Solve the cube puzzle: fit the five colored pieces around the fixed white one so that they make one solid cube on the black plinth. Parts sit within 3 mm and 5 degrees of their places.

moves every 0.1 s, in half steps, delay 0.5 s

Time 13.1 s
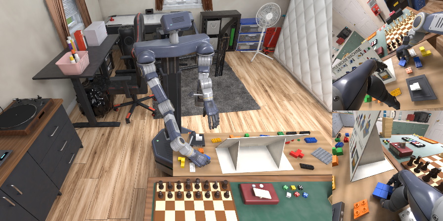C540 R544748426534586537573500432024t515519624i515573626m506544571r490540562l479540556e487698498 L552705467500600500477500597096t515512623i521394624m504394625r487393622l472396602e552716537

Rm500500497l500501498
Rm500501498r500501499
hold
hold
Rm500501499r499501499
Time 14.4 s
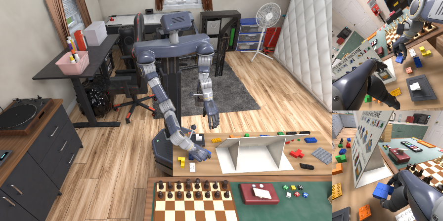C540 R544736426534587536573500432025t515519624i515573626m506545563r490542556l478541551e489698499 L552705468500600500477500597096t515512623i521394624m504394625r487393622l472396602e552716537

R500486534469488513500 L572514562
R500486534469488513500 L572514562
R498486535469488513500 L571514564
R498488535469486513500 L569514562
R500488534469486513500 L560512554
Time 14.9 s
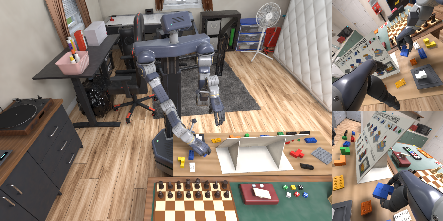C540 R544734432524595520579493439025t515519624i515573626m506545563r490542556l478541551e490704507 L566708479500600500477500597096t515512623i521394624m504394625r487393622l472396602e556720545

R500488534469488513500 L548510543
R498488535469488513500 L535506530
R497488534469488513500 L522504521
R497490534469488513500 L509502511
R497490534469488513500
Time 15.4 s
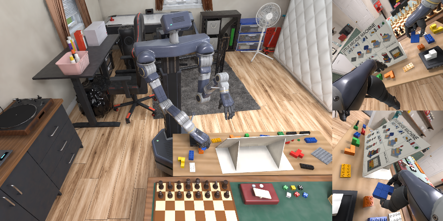C540 R543730440511599492587486452025t515519624i515573626m506545563r490542556l478541551e487712519 L585712495500600500477500597096t515512623i521394624m504394625r487393622l472396602e559723557

R498490535469486513500
R498490535469486513500
R497490534469488513500
R497490534469488513500
R497490534469488513500
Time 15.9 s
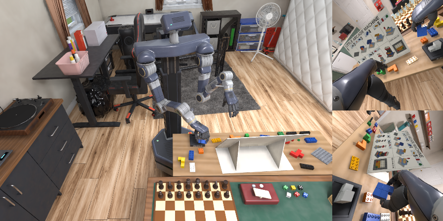C540 R542727447502594466593485465025t515519624i515573626m506545563r490542556l478541551e480718529 L593714501500600500477500597096t515512623i521394624m504394625r487393622l472396602e559724561

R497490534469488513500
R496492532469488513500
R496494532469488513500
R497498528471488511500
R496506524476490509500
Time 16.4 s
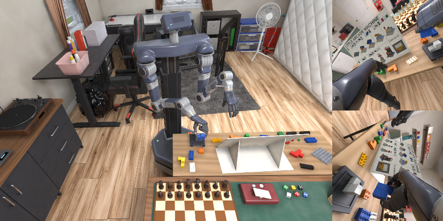C540 R542724456497578437598489483025t515519624i515573626m506545563r490542556l478541551e471722537 L593714501500600500477500597096t515512623i521394624m504394625r487393622l472396602e559724560

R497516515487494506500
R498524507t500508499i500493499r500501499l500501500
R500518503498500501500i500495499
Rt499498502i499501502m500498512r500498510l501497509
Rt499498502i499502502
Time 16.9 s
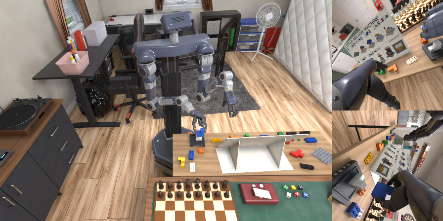C540 R541722464498556417600498496018t515523624i515568625m506545563r490542556l478541551e460724545 L593714501500600500477500597096t515512623i521394624m504394625r487393622l472396602e559724560

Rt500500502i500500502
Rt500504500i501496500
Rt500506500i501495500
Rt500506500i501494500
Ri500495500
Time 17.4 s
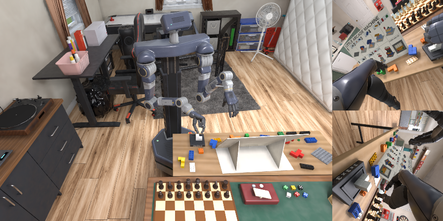C540 R541726465498553415600500498005t515532624i516560625m506543569r490541561l479539556e456724547 L593714501500600500477500597096t515512623i521394624m504394625r487393622l472396602e559724560

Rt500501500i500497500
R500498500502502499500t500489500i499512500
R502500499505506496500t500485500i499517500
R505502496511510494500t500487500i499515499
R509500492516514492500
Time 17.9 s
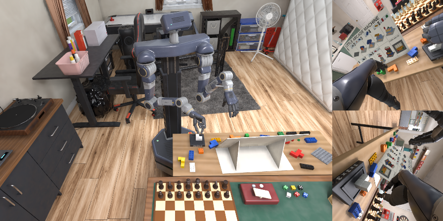C540 R541726465498553415600500498000t515538625i517555626m506543574r490541566l479539560e456724547 L593714501500600500477500597096t515512623i521394624m504394625r487393622l472396602e559724560

R511500491521518488500
R511502491524520485500
R512504490524522485500
R512504490525522487500
R512502490525522487500
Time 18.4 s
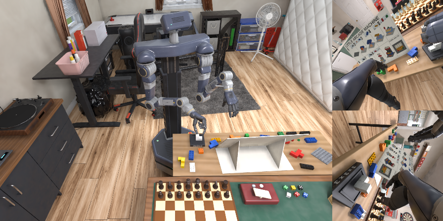C540 R542726464495558419600497492017t515524625i516569625m506543575r490541566l479539560e458724546 L593714501500600500477500597096t515512623i521394624m504394625r487393622l472396602e559724560

R511502488524522485500
R510504490524522485500
R510504490524520485500
R511504488525520487500
R510504487525522487500
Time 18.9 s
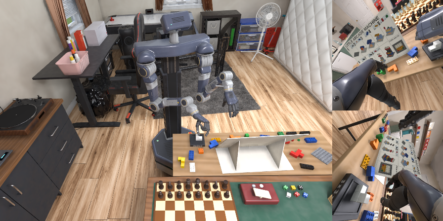C540 R545728462489576436595489470019t515523625i515570625m506543575r490541566l479539560e467723541 L593714501500600500477500597096t515512623i521394624m504394625r487393622l472396602e559724560

R511504488524522485500
R510504490524520485500
R508504488527520486500
R508504488527520486500
R510504487524520485500
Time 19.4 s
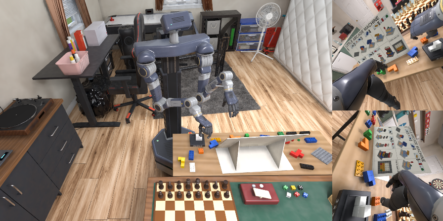C540 R549730459489590458585487449019t515523625i515570625m506543575r490541566l479539560e476721536 L593714501500600500477500597096t515512623i521394624m504394625r487393622l472396602e559724560

R508504488524520485500
R508504488527520486500
R508506488527520486500
R508506488524520485500
R508506488524520485500
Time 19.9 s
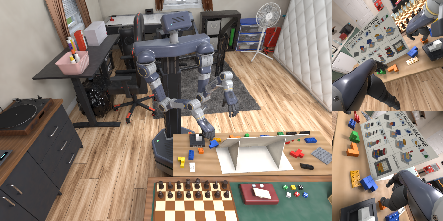C540 R552732456495598481572490432019t515523625i515570625m506543575r490541566l479539560e484717531 L593714501500600500477500597096t515512623i521394624m504394625r487393622l472396602e559724560

R507506489527520486500
R507506489527520486500
R507508489523518487500
R504512492520516489500
R502516496514510491500
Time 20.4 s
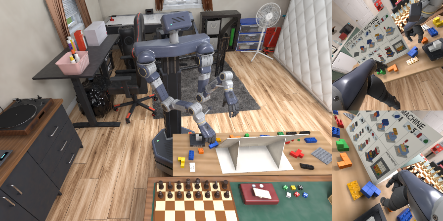C540 R556734453509599508555501417019t515523625i515570625m506543575r490541566l479539560e490713527 L593714501500600500477500597096t515512623i521394624m504394625r487393622l472396602e559724560

R498522501506504495500
R498518504502502499500
hold
hold
hold
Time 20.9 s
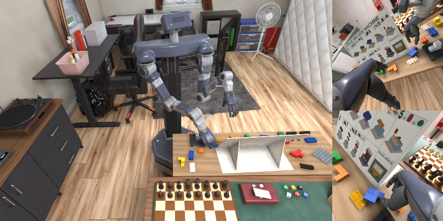C540 R558737451524593527542515410019t515523625i515570625m506543575r490541566l479539560e494710523 L593714501500600500477500597096t515512623i521394624m504394625r487393622l472396602e559724560

hold
R497510503
R495520504501500502500
R495528504
R495530504
R497526505
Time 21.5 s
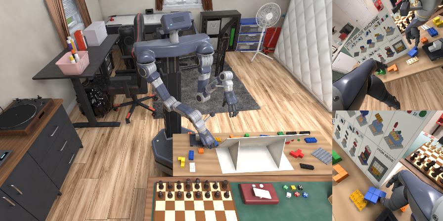C540 R559740451525593528541516410019t515523625i515570625m506543575r490541566l479539560e494710524 L593714501500600500477500597096t515512623i521394624m504394625r487393622l472396602e559724560

R497518505
R498508504
hold
hold
hold
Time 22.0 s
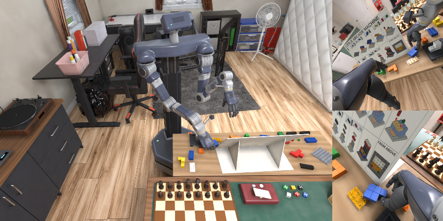C540 R558747452524593529541517410019t515523625i515570625m506543575r490541566l479539560e492711524 L593714501500600500477500597096t515512623i521394624m504394625r487393622l472396602e559724560

hold
Rt500506500i500496500
hold
Rt500506500
Rt500505500i500496500
Rt500505500
Rt500505500i500496500
Rt500503499i500498499
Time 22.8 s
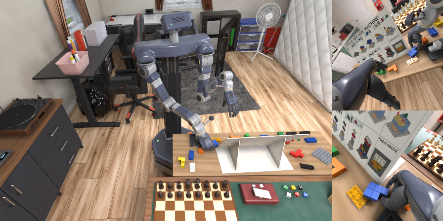C540 R558748453525593529541517410017t515524625i515569625m506543574r490541566l479539560e492712525 L593714501500600500477500597096t515512623i521394624m504394625r487393622l472396602e559724560

Rt500506497i500494498m500500498r500500499l500501498
Rt500510496i501490497m500500497r500500497l501500497
Rt501511496i502489497m500500497l501500497
R498490501t501510497i502490497m500500497r500500497l501501497
R498476501m500500497r500500497l501500497e513494500
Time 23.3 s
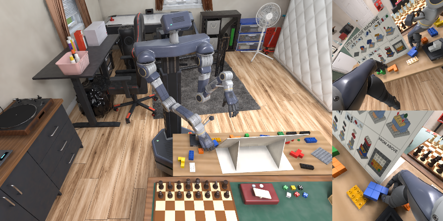C540 R558748453525593529541517410008t515531625i515565626m506543574r490541566l479539560e492712525 L593714501500600500477500597096t515512623i521394624m504394625r487393622l472396602e559724560

R498460501m500500497l500500498
R498446501m500500497r500501497l500500498
R498446501
R498458501m500500497r500501497l500501498
R498474501
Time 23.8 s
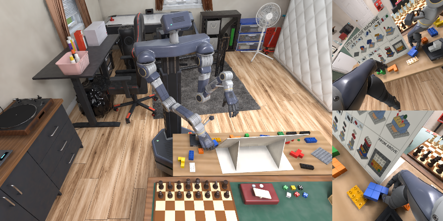C540 R558748453525593529541517410006t515533624i516564625m506544571r490540563l479539557e492712525 L593714501500600500477500597096t515512623i521394624m504394625r487393622l472396602e559724560

Rm500500497r500501498l500501498
hold
hold
Rm500501499r500501499l500501499
hold
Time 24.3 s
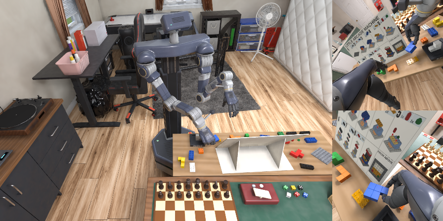C540 R558735453525593529541517410006t515533624i516564625m506544566r490541558l478540553e495710524 L593714501500600500477500597096t515512623i521394624m504394625r487393622l472396602e559724560

hold
R497494503497498503500
R498488504491494505500
R498482507485490507500
R496480508479486509500
R496478508475484513500
R496476508473482514500
R496474508472480516500
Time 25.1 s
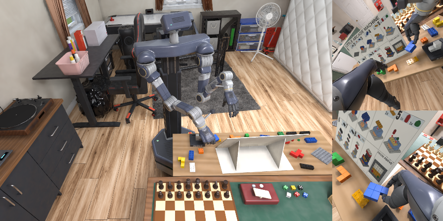C540 R558735453524593529541517410007t515533624i516564625m506545563r490543556l478542551e495710524 L593714501500600500477500597096t515512623i521394624m504394625r487393622l472396602e559724560

R496474511472480516500
R496474511472480513500
R495476509472482513500
R495476509472482516500
R495476509472480516500
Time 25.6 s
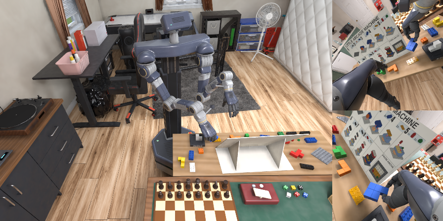C540 R557730453512598513550505414007t515533624i516564625m506545563r490543556l478542551e494711525 L593714501500600500477500597096t515512623i521394624m504394625r487393622l472396602e559724560

R495476509472480513500
R493478511472482513500
R495478512472482516500
R493480511472480516500
R492480512473480514500
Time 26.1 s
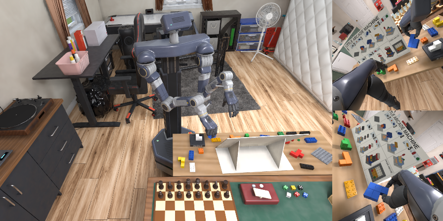C540 R556723455497599484567490427007t515532624i516564625m506545563r490543556l478542551e491714528 L593714501500600500477500597096t515512623i521394624m504394625r487393622l472396602e559724560

R489484512473482514500t502510497
R486488514470480514500
R483494517472480513500
R480498519473480514500
R480502519473480514500
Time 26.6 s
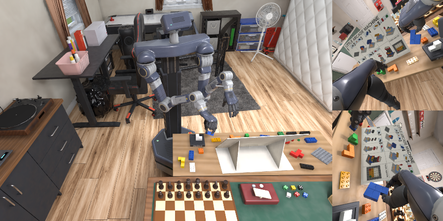C540 R554716456489589456581483444007t515532624i516564625m506545563r490543556l478542551e486717530 L593714501500600500477500597096t515512623i521394624m504394625r487393622l472396602e559724560

R477504519473480514500
R477504519473480514500
R477506519473480514500
R480508519473480514500
R480512517475482513500
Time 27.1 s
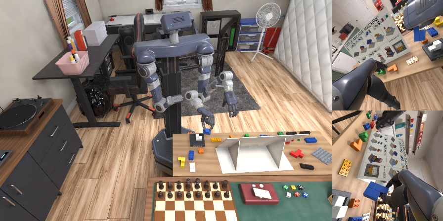C540 R551713459488573432592483466007t516532624i516564625m506545563r490543556l478542551e476721535 L593714501500600500477500597096t515512623i521394624m504394625r487393622l472396602e559724560

R483518514480484511500
R489524509488490507500
R495526504
R498518501
hold
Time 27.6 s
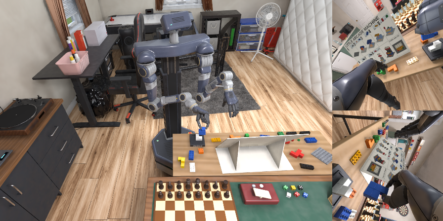C540 R545714464494551414599491488007t516532624i516564625m506545563r490543556l478542551e462724542 L593714501500600500477500597096t515512623i521394624m504394625r487393622l472396602e559724560

hold
hold
hold
R498502504494498502500t500509498i501490497
R498506504488496505500
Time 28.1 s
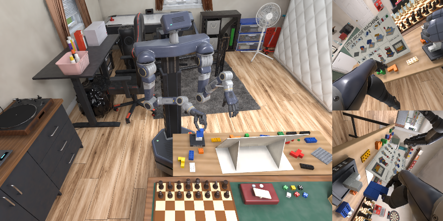C540 R543720465499542409600496496007t516532624i516564625m506545563r490543556l478542551e455724547 L593714501500600500477500597096t515512623i521394624m504394625r487393622l472396602e559724560

R498508504487496506500
R498510504489496506500
R500512503493498504500
R500516503
R500516503
R498514501
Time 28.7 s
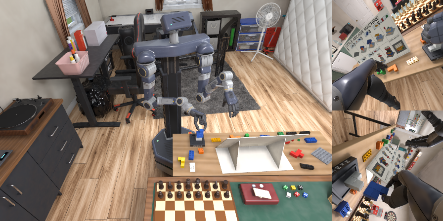C540 R543720465499538408600497498007t516532624i516564625m506545563r490543556l478542551e454724548 L593714501500600500477500597096t515512623i521394624m504394625r487393622l472396602e559724560

R498514501
R498516501
R498516501
R498518501
R498520504
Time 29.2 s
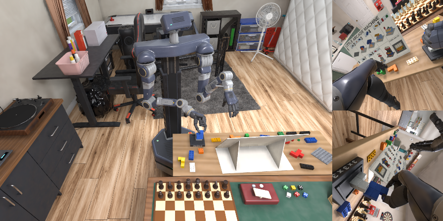C540 R543724466500533406600500500007t516532624i515564625m506545563r490543556l478542551e452724549 L593714501500600500477500597096t515512623i521394624m504394625r487393622l472396602e559724560

R498522507
R497514505
hold
hold
hold
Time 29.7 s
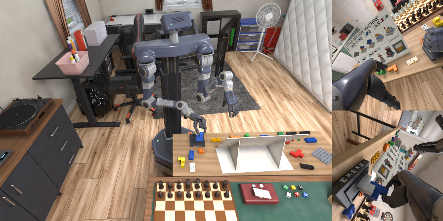C540 R543729466500533406600500499007t516532624i515564625m506545563r490543556l478542551e451724550 L593714501500600500477500597096t515512623i521394624m504394625r487393622l472396602e559724560

hold
R500498500503506503500t499510497
R502498499505510503500
R503502500504508502500
R501506502
R500506500
R500504500
